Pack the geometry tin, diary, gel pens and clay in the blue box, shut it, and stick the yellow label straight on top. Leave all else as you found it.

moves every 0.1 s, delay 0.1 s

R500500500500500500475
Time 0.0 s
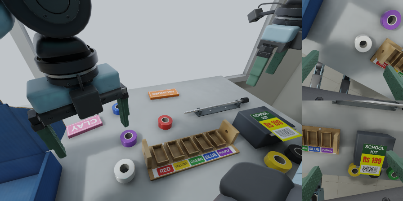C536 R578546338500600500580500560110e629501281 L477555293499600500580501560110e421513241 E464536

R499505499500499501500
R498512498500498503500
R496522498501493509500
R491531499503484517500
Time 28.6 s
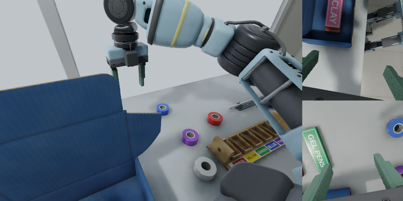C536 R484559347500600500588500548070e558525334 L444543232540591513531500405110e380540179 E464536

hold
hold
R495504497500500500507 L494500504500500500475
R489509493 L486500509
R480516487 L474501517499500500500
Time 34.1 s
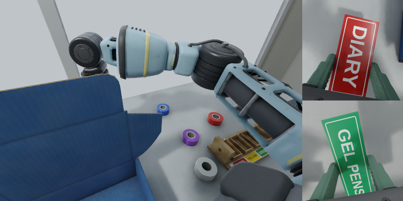C536 R466579335500600500587500549049e543532333 L423581296539591515534501406057e388548213 E464536

R544477531 L466490454500494500500e484499450
R544477531 L471492451500493500500e487498446
R543474531 L478492449500492500500
R542474529 L485494446499492500500
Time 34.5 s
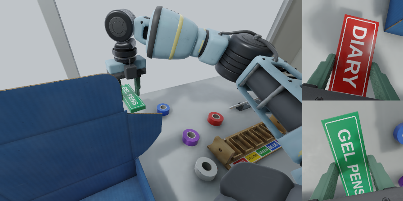C536 R485568349500600500587500549049e560529335 L408576276537591520544502410057e381546190 E464536

R539473527e523490497 L496493445499492499500
R536476525e520490496 L508494446499492499500
R526481518 L519495452499493499500
R516489511 L525497460500495499500
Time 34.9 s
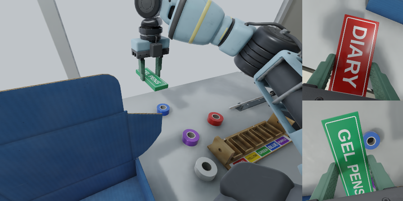C536 R502556362500600500587500549049e570526334 L406573252534591524555501417057e381545165 E464536

R507495506 L522498473500497499500
L516499485499498499500
L508500494
hold
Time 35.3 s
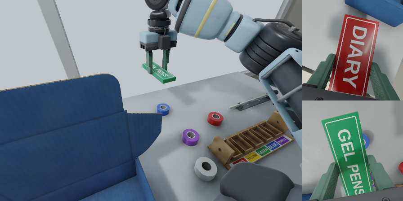C536 R506553365500600500587500549049e572525334 L415572239534591525560500420057e384545152 E464536

L500499500
hold
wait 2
B497501498
L500500500 B488505494
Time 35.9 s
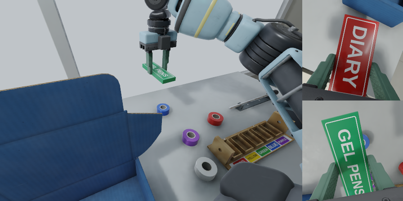C536 R506553365500600500587500549049e572525334 L416572239534591525560500420057e384545152 E464536

B477510488
B465516481
B456520476
B449523472
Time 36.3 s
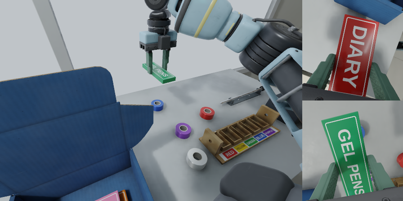C536 R506553365500600500587500549049e572525333 L416572239534591525560499420057e384545151 E464536

R500499499 B445525470
B444526469
L500500499501500500500 B446526470
B451523473
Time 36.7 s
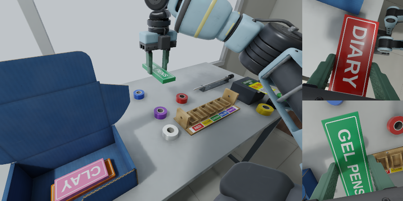C536 R506553365500600500587500549049e572525334 L416572239534591525560500420057e384545152 E464536

B458520477
B467515482
B477510487
B489505494
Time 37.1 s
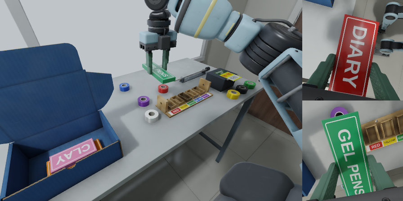C536 R506553366500600500587500549049e572525335 L416572239534591526560500420057e384545152 E464536

hold
hold
hold
hold
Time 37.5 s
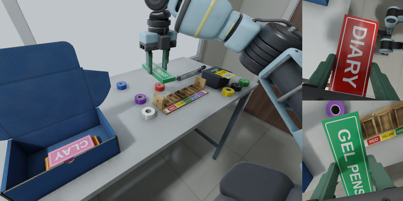C536 R506553365500600500587500549049e572525334 L416572238534591526560500420057e385545151 E464536

hold
hold
hold
E504500
E524497
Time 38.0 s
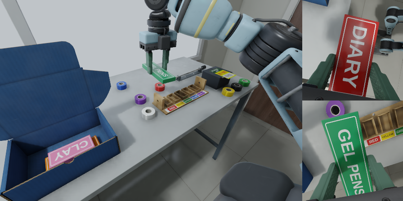C536 R506553365500600500587500549049e572525334 L416572239534591526560500420057e384545151 E464536

E555494
E586490
E606488
E607488
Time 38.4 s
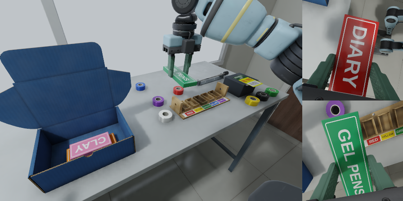C535 R532554362500600500595500531049e590525319 L420573255538591519544500410057e372545175 E475535

E589490
E556494
hold
hold
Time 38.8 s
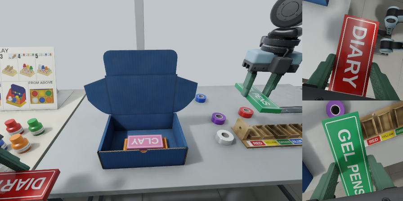C532 R582555340500600500600500491049e619526277 L437574286542591502505500400057e361546231 E498532

hold
hold
hold
hold
L506496504
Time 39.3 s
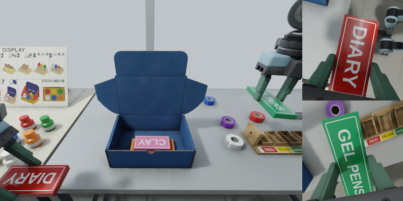C532 R586555337500600500599500488049e621526273 L439574288542591501501500400057e361546236 E500532

L514493510501500499500
L528489517502500498500
L541487522503500497500
L549489525503500498500
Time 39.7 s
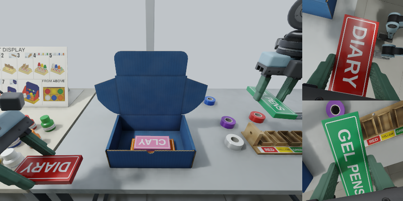C532 R586555337500600500599500488049e621526273 L447570293544590502502502400057e364546244 E500532

L553492526502500498500e533493549
L553496528
L552499530
L550503532500500500500
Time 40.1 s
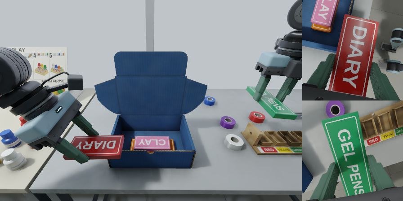C532 R586555337500600500599500488049e621526273 L470568306546589504501504400057e378544266 E500532

L548507534499500501500e546497536
L545512536499500502500e548498532
L540516536498500502500e546501526
L530522531498499501500
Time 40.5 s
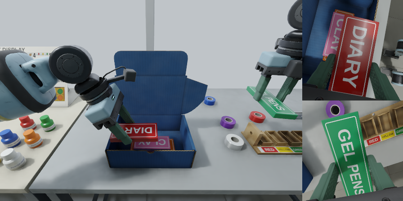C532 R586555337500600500599500488049e620526273 L491571321544590502501502400057e399543283 E500532

L520527523499499501500
L509534512
L502535504
L499528500
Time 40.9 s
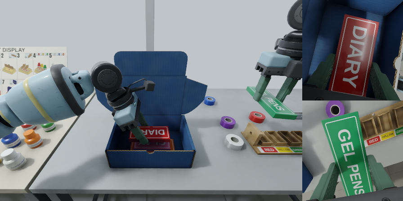C532 R586555337500600500599500488049e620526273 L499584329542591501502500400057e411548289 E500532

L499517500
L499508500
L499503500500500500515
hold
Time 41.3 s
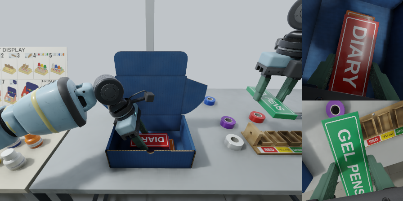C532 R586555337500600500599500488049e620526273 L499590329543590501502500400058e410553288 E500532

hold
hold
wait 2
R494503496500498500500 L500492500
R486506492501494499500 L499483500e500488501
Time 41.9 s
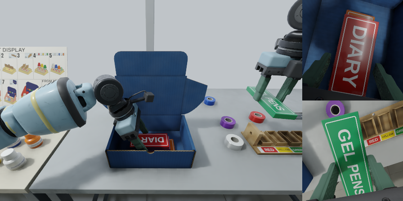C532 R586555337500600500599500488049e621526273 L498590329543590501502500400072e410553288 E500532

R473510486504488498500 L496470498501500500500e496481499
R461513481505482497500 L491461494503500500500
R453513478506477495500 L481458487505500500500
R448512478506473494500 L470462480507500500500
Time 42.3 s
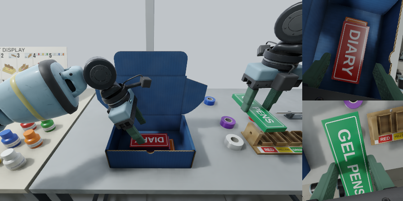C532 R572560330504600506599496510049e622528273 L495576327543590504502503400072e408546287 E500532

R444509480505471494500e483495513 L463468474507500499500
R443507483503470494500e474492518 L461475471505500500500
R442505487501469494500e467494522 L462482470498501500500
R441505491499468495500e460495524 L464488473492501500500
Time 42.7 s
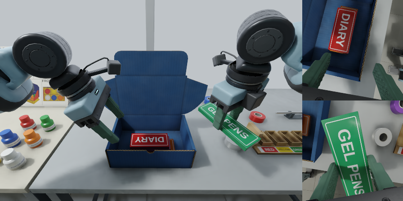C532 R548564321508598516584485552049e614526278 L480563315543590512502512401072e392541278 E500532

R440506497497468496500e455498524 L472494483491500501500
R440508503495468497500e450501523 L482497492492500501500
R442512511492467499500e447506521 L492499498
R446516517491466500500e448513518 L498500500
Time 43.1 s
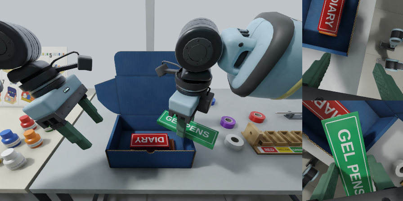C532 R521567320506599514548485586049e594526289 L469560309542591501502501400072e384540271 E500532

R455522521491468502500e454517514
R466527523491472503500
R482532517494481503500
R494534508498490502500
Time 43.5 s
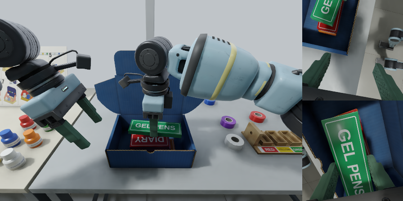C532 R503577328501600501505499600049e573532295 L469560309542591501501500400072e384540271 E500532

R500527503500496501500
R501517501
R501508500
R501503500500500500515
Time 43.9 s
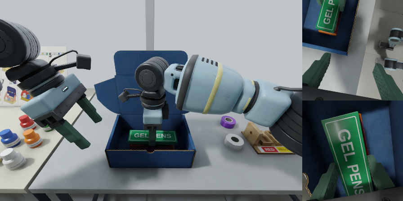C532 R502587329500600500499500600049e572539296 L469560309542591501501500400072e384540271 E500532

hold
R500500501
hold
hold
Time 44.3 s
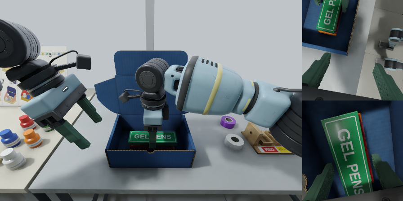C532 R502588329500600499499501600064e572540296 L469560309542591501501500400072e384540271 E500532

hold
R500492500 L497496505500500500463
R500483499501500500471 L493491511
R502473495502500503500e510485497 L489481519501500501500e504489502
R506466490502500507500e522483495 L486472527502500501500e509484506
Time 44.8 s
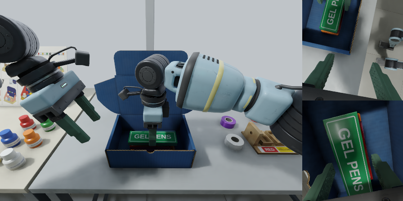C532 R502584329500600500499500600056e572538296 L467558311542591501501500400054e384539272 E500532

R517460485502500510500 L487465532502500502500
R527459483503500512500 L489464536502500503500
R536461486503500511500 L490469541501500503500
R542465490502499510500 L491478545500500504500e534479517
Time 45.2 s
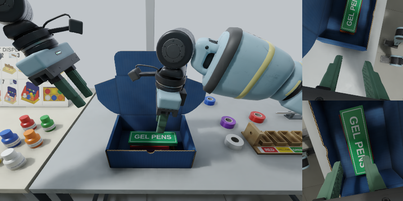C532 R509568324486599504499496600035e587532292 L462544325540592503501503400035e391532276 E500532

R544469497501499508500 L492489545499500504500e536480515
R544472503500500507500 L494497542498499503500
R544473510499500507500e528498484 L495503533
R545472518499499507500e522494485 L497505522500500502500
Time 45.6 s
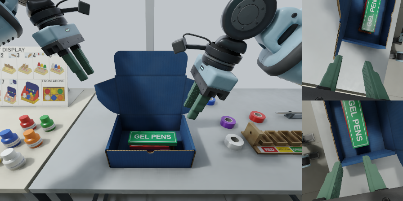C532 R528553322473596506499494600035e606531285 L458537344536593501501500400035e407524283 E500532

R541475528499499505500 L498505511
R535478537498500504500 L500503504
R522481540497500502500
R510487540497500500500
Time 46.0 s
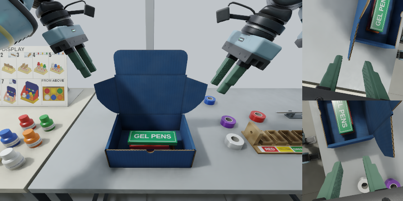C532 R546541334464593503499496600035e610528282 L457538349534594500501500400035e413522285 E500532

R501492536498500499500
R496499525499500498500
R495504515
hold
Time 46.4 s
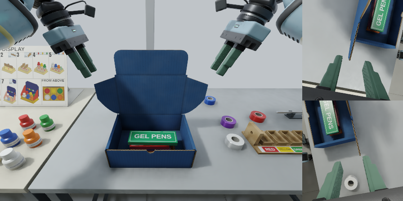C532 R548537349465593499498500600035e596523287 L457538349534594501501500400035e413523285 E500532

R498501502500500499500
hold
hold
R498505501 L502508501
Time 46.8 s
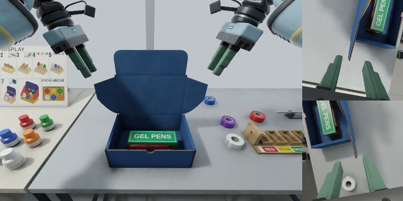C532 R547538351466594499498500600035e593523288 L457538349534594501501500400035e413523285 E500532

R496511502 L505517502
R493519503e505508500 L508526502
R491525502 L510530501
R490527501 L510527501
